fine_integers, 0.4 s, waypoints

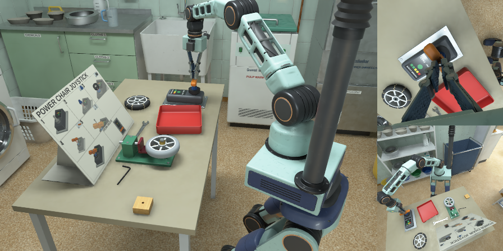R 600 -303 146, 1 1 -100, -99 -13 -2, 8. Base. Camera -188 846 712, 50 -69 -52, -82 -58 -2
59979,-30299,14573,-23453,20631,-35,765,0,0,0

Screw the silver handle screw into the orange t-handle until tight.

60022,-30202,14578,-12659,28566,137,0,-4,8,1
